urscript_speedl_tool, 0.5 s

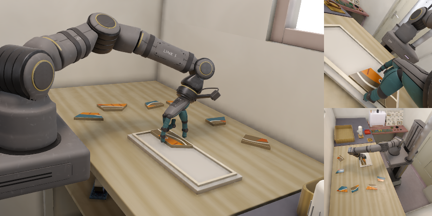R 68 400 916, 7 99 -9, -83 1 -55, 44, tips 12 1 105, 12 78 106, 5 37 54. Base. Camera 431, 3 33 95, 100 -8 0

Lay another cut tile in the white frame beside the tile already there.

speedl(in_tool([0.000, -0.001, -0.023, 0.00, 0.01, -0.01]), a=5)
rq_move(93)
set_thumb([0.000, 0.000, 0.000])
set_index([0.000, 0.000, 0.000])
set_middle([0.000, -0.001, 0.009])
set_base([0.000, 0.000, 0.000])
